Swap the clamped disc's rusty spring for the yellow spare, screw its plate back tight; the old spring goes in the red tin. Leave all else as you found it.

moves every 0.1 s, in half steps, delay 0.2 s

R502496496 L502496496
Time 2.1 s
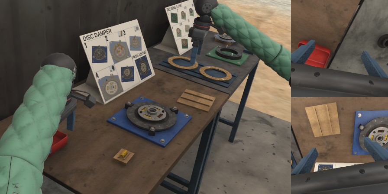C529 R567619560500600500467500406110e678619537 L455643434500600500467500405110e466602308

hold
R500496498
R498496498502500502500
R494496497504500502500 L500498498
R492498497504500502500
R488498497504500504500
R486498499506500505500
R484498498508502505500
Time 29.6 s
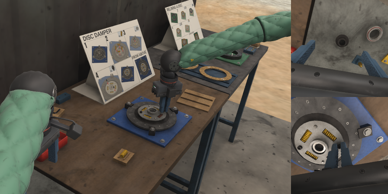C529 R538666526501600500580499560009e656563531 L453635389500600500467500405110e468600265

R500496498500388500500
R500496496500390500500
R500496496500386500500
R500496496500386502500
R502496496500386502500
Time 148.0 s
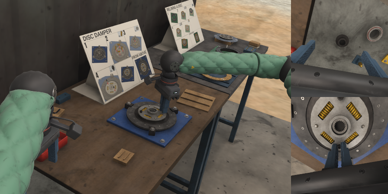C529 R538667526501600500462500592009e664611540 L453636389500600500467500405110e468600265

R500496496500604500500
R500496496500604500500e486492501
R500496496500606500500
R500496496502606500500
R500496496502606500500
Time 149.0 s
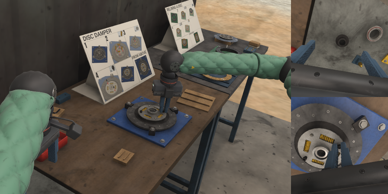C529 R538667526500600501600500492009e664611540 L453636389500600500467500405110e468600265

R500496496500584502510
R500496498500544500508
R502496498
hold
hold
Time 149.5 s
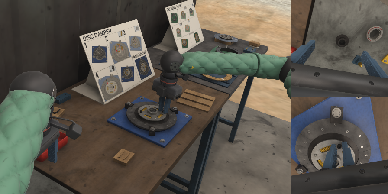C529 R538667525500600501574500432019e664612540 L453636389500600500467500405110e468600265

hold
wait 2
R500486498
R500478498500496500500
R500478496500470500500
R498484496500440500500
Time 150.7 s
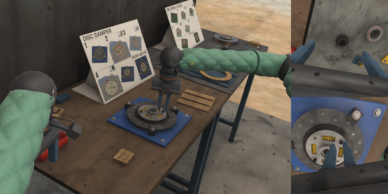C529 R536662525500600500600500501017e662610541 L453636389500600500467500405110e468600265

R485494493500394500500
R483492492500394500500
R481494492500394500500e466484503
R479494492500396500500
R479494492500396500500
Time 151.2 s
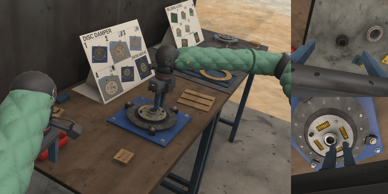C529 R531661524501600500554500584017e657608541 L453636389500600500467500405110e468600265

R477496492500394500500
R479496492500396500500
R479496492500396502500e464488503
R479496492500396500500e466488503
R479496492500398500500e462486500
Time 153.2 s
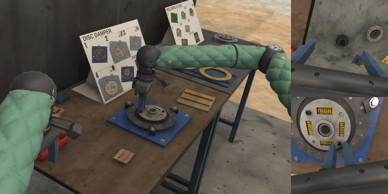C529 R515663520500600500474500403017e640604542 L453636389500600500467500405110e468600265

R502508496
R504518496500500500483
R504514496
hold
hold
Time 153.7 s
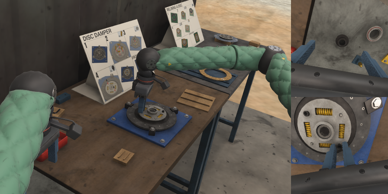C529 R516665520500600500474500403009e640605542 L453636389500600500467500405110e468600265

R502498498500506500500
R502500498500546500500
R502500498500588500500e486492499
R502500498502608500500
R502500498502616500500
R502500498500614500500
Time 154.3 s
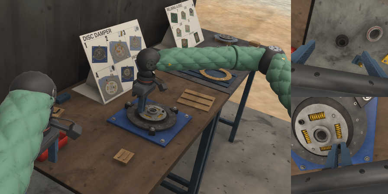C529 R516665520500600500445500416009e640604542 L453636389500600500467500405110e468600265

R502500498500612500500e488498501
R502500498500614500500
R502500498500616500500e488496501
R502500498500614500500
R502500498500614500500e484492498
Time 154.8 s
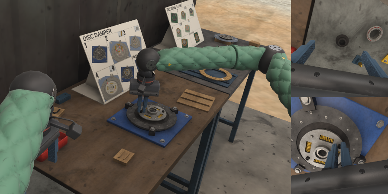C529 R515665520500600500400500506009e640604542 L453635389500600500467500405110e468600265

R504500498502616500500
R504500498502614500500
R504500498500612500500
R504500498500616500500e486498501
R504502496500616500500
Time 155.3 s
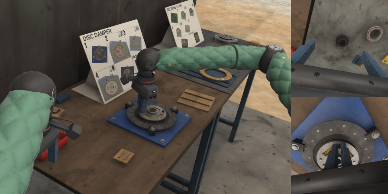C529 R515665520500600500463500593009e641604542 L453636389500600500467500405110e468600265

R504502496500614500500e482492498
R504502496500614498500
R504502496500614498500
R504502496500616500500
R504502496500614500500e486496501
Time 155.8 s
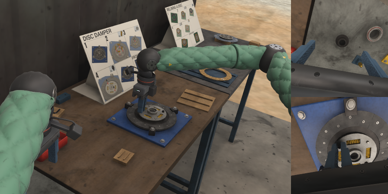C529 R515665520500600501562500578009e641603542 L453636389500600500467500405110e468600265

R504502496498614500500
R502502496498612500500
R502502496500614498500e480494498
R502502496500614498500
R502502496500614500500
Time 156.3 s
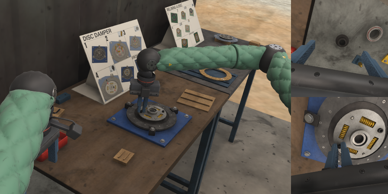C529 R515666520500600500599500486009e640603542 L453636389500600500467500405110e468600265

R502502496500608502510e490500501
R502502496500568500509
R502500496500524500500
hold
R502494498500494500500
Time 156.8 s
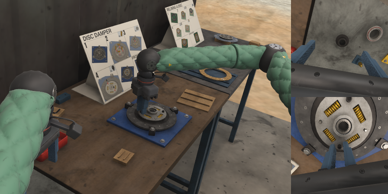C529 R516666520500600501557500418019e640603542 L453636389500600500467500405110e468600265

R502496496500456500500
R502496496500414500500e482494498
R500496498500392500500
R500494498500388500500
R502496498500388500500
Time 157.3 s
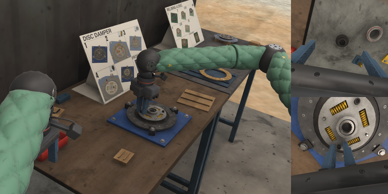C529 R516666520500600500585500447018e640602542 L453636389500600500467500405110e468600265

R502496498500388500500e486500501
R502498498500388500500
R500496496500388500500
R500496496500390500500e482496498
R500496498500388500500
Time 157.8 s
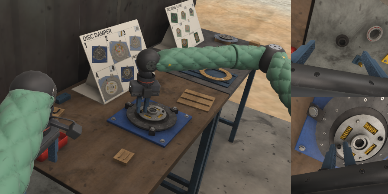C529 R516666520500600500593500537018e641603542 L453635389500600500467500405110e468600265

R502494498502390500500
R502496498500390500500
R502498498500390500500e486500501
R500496498500388500500
R500494496500388500500e488498501
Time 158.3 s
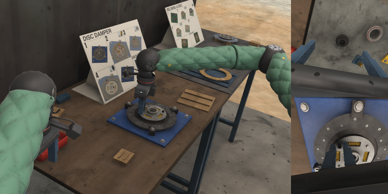C529 R516666520500600500508500600018e640604542 L453635389500600500467500405110e468600265

R502498496500390500500
R502496498500390500500e484494498
R502496498500390500500
R500494498500390500500
R502496498500390500500
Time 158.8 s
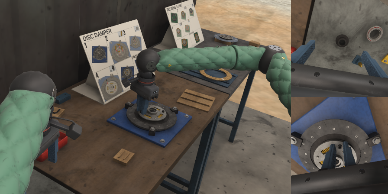C529 R516666520500600500426500567018e640604542 L453636389500600500467500405110e468600265

R502496498500388500500e486500501
R502496496500390500500
R500494496500390500500
R502498498500390498500e482496498
R500496498500390498500
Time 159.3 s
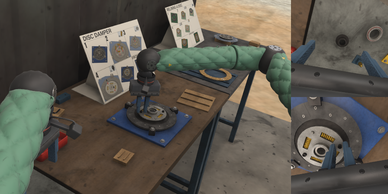C529 R516666520500600500408500462018e641605542 L453636389500600500467500405110e468600265

R500494498500396500500
R502494498500434500500
R504498498500478500500
hold
hold
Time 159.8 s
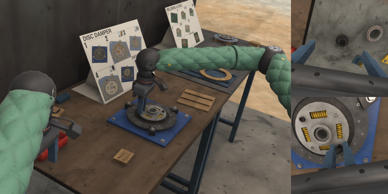C529 R516666520500600500463500407018e641605542 L453635389500600500467500405110e468601265

R500496496502500500483
hold
hold
hold
hold
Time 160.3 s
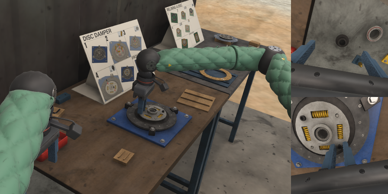C529 R516666520500600501463501407018e640605542 L453636389500600500467500405110e468601265

hold
R502496498500508500500
R500496498500546500500
R500496498500588500500e486494501
R500496498500608502500
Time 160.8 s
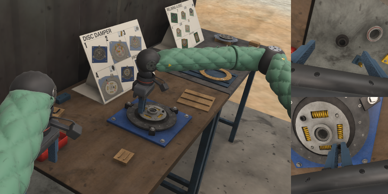C529 R516666520500600500458500409009e640605542 L453636389500600500467500405110e468601265

R500496498500610502500
R502496498500612500500e484494498
R502496498500614500500
R502496498502614500500
R502496498502612500500
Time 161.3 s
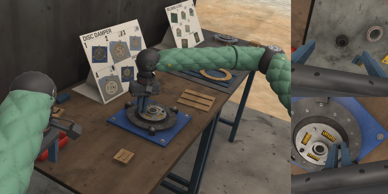C529 R515666520500600500401500486009e640604542 L453636389500600500467500405110e468601265

R502496498500614500500e488496501
R502496498500612500500
R502496498502614500500
R502496498502612500500e484494498
R504496498500616500500
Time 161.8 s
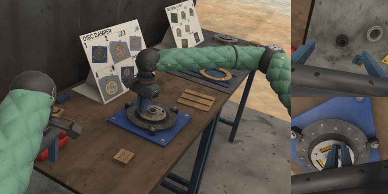C529 R515666520500600500438500578009e640604542 L453635389500600500467500405110e468600265

R504496498500614500500
R504498496500612500500e486498501
R504498496500610500500
R504498496500610500500e480492498
R504498496500612498500
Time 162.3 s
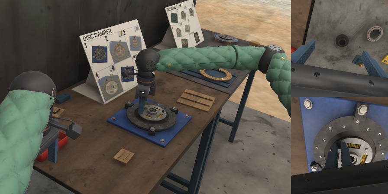C529 R515666520500600500538500593009e641604542 L453635389500600500467500405110e468600265

R502498496500614498500
R502498496500612500500
R502498496500614500500e486496501
R502498496500614500500
R502498496500614500500e482490498
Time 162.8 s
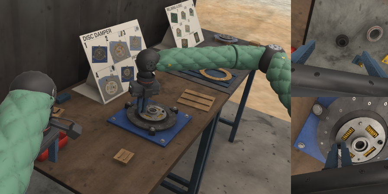C529 R515666520500600501599500515009e641603542 L453635389500600500467500405110e468600265

R502498496500604500510
R502498496500566500508
hold
R502496496500504500500
R500494496500492500500
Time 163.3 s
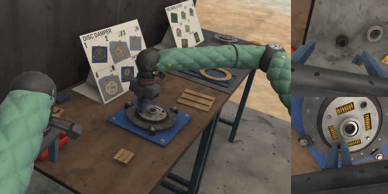C529 R516666520500600501579500438017e640603542 L453636389500600500467500405110e468600265

R500494498500454500500
R500496498500414500500
R502496498500396500500e488500501
R502498498500394500500
R502496496500392500500
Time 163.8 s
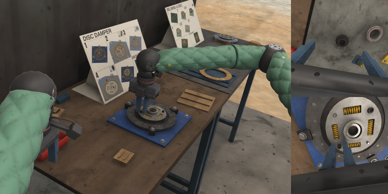C529 R515666520500600500597500476017e640603542 L453636389500600500467500405110e468600265

R502498496500390500500e482496498
R500496498500392500500
R500494498500394500500
R502496498500392500500
R502498498500392500500e486500501
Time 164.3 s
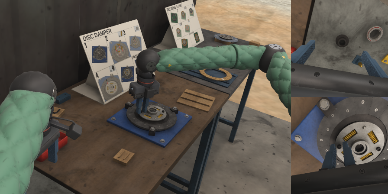C529 R515666520500600500573500568017e640603542 L453636389500600500467500405110e468600265

R500496498500392500500
R500496496500392500500
R502498496500394500500e486496499
R502494498500390500500
R502494498500390500500
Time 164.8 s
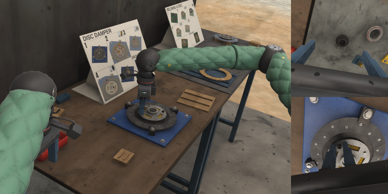C529 R516666520500600500483500599017e640604542 L453636389500600500467500405110e468600265

R502496498500394500500
R500496498500390500500e486500501
R500498498500392500500
R500496496500390500500
R502496496500390500500e486496499
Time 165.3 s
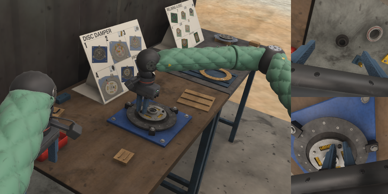C529 R516666520500600500412500547017e640604542 L453636389500600500467500405110e468600265

R502496498500390500500
R502494498500390500500
R502496498500390500500
R502498498500392500500e486498501
R500498498500392500500
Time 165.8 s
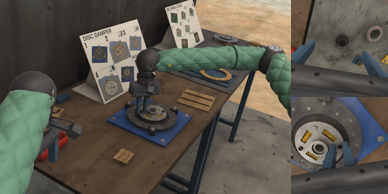C529 R516666520500600500413500451017e641605542 L453635389500600500467500405110e468601265

R500494496502398500500
R502496496502434500500
hold
hold
hold
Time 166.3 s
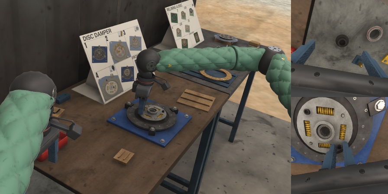C529 R516666520500600501482501402017e641605542 L453636389500600500467500405110e468600265

R500496498500500500483
hold
hold
hold
hold
hold
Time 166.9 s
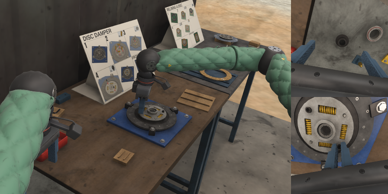C529 R515666520500600500483500401009e640605542 L453636389500600500467500405110e468600265

R502496496500526500500e482490498
R502496498500570500500
R502496498500600500500
R502496498500610500500
R502496498500614500500e488498501
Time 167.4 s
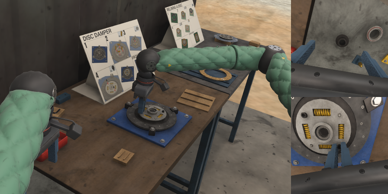C529 R515666520500600501461501408009e640604542 L453636389500600500467500405110e468600265

R502496498500614502500
R502496498500614502500e484492498
R502496498500614500500
R502496498500612500500
R502496498502614500500
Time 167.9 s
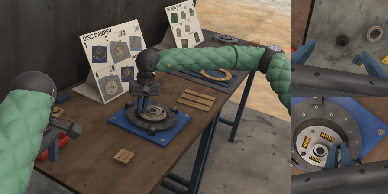C529 R515666520500600500401500487009e640604542 L453636389500600500467500405110e468600265

R502496498502614500500e484492498
R502496498500614500500
R502496498500614500500
R502496498500614500500
R502496498502614500500e486496501
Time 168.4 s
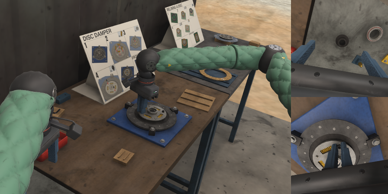C529 R515666520500600500438500578009e640604542 L453636389500600500467500405110e468601265

R502498498502614500500
R502498496500614500500e484490498
R502498498500612500500
R502498498500614500500
R502498496500616500500
